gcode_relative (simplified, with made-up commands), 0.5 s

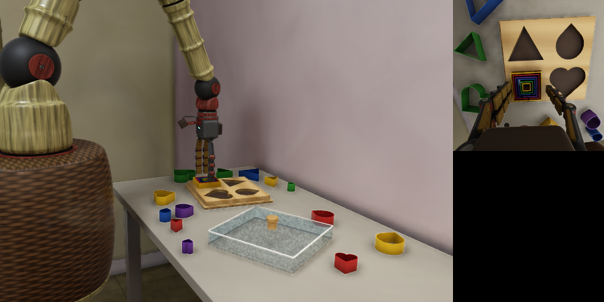R 559 136 65, 0 0 -100, -20 -98 0, 82. Base. Camera -90 -1054 446, 51 83 -22, 86 -52 2

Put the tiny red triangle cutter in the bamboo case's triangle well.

G91 G1 X-64.9 Y-73.1 Z14.9 A0.1 B-0.4 C-4.5 S38.6
